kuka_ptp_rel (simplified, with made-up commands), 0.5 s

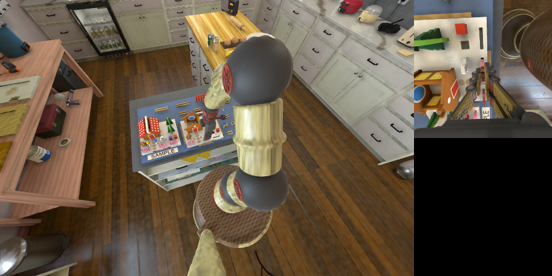R joints 24 -8 38 117 9 33 -101, 380 -128 81, 2 8 -100, -94 35 1, 6. Torso joints 221. Base. Camera 27 149 836, 39 -31 -87, -62 -79 0

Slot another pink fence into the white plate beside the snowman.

PTP_REL {A1 0.13, A2 0.69, A3 0.67, A4 -0.25, A5 0.26, A6 -1.08, A7 -0.44}
GRIP(0.0)
